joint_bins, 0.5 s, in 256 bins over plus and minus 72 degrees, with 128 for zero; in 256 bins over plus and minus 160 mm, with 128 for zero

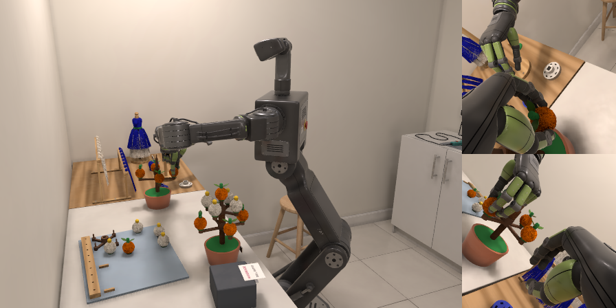R joints 52 40 -63 81 -48 36 98, 552 -59 142, 27 56 -78, 18 77 61, 20, tips 15 29 124, 24 64 126, 7 65 125, -10 40 66, -22 39 60. L joints 90 44 -102 102 100 -42 -22, 470 85 154, 2 0 -100, -29 96 -1, 31, tips 16 -22 124, 24 -67 125, 6 -68 125, -10 -43 56, -22 -42 51. Torso joints 452. Base. Camera -263 1544 721, 29 -91 -29, -95 -30 -1

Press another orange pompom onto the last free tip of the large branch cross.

128 129 128 129 128 127 128 53 128 128 128 128 128 128 128 128 128 128 128 128 128 128 128 131 129 130 130 129 125 130 42 129 128 128 128 128 128 128 128 128 128 128 128 128 128 128 128 128 128 128
